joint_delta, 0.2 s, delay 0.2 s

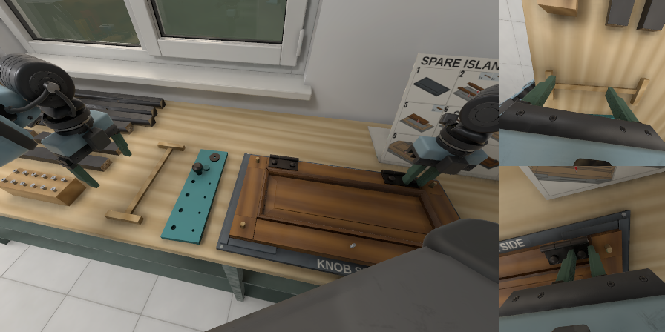R joints 111 98 -83 116 90 -86 46, 360 -519 50, 0 0 -100, -47 -88 0, 24. L joints 113 33 -73 82 -98 102 102, 594 212 94, 1 0 -100, 82 -58 0, 95. Torso joints 360. Base. Head -17 49. Camera 205 -23 438, 63 -20 -75, -30 -96 0

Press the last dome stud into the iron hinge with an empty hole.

R514462541513521452551522 L500499500498500499499500 B500500500
